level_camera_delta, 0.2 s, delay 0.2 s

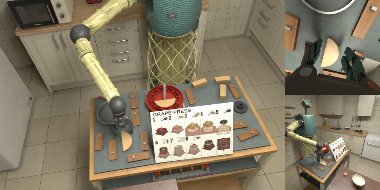R -194 1171 744, 0 100 -1, 99 0 16, 68. Base. Camera 2110, -6 76 65, 100 8 0

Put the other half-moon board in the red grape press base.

R500507500499500500500 B500500500
